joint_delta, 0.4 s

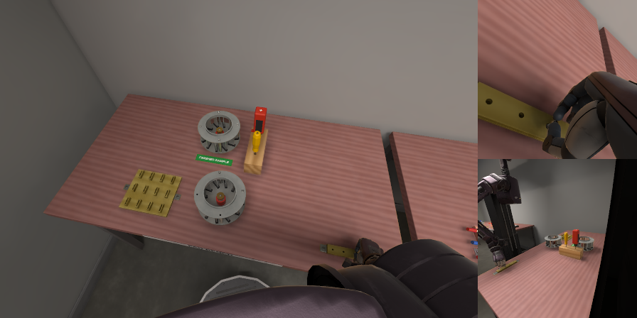R joints -37 55 -28 87 -34 -36 127, 167 -427 20, 0 0 -100, 76 -64 0, 0, tips 14 29 90, 16 46 92, 6 36 61, -8 34 54, -17 33 49. Torso joints 910. Base. Head -14 56. Camera 117 -20 798, 54 -13 -83, -23 -97 0

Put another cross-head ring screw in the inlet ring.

R484515507525509488500500t500502499i500498499m500500499r500500500l500500500 B500500500
